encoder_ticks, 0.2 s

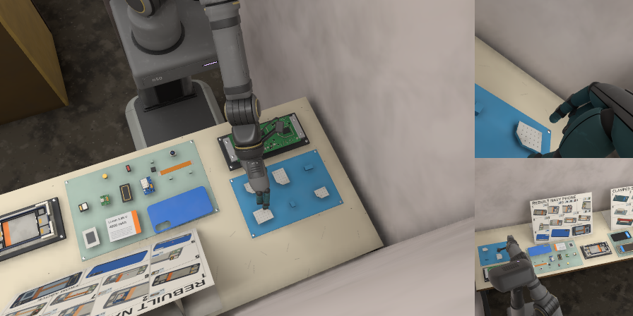R joints -37 35 -27 106 49 -7 -17, 599 94 65, 25 5 -97, 95 -22 23, 28, tips 13 12 104, 13 67 105, 5 36 62. Torso joints 522. Base. Camera 789 -76 879, -34 17 -93, 36 93 4
1631,2447,1736,3251,2608,1972,1859,28,13,12,104,13,67,105,5,36,62,522,0,0,2048

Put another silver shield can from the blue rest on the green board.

1733,2552,1755,3044,2517,2220,1779,28,13,11,104,13,67,105,5,36,62,522,0,0,2048
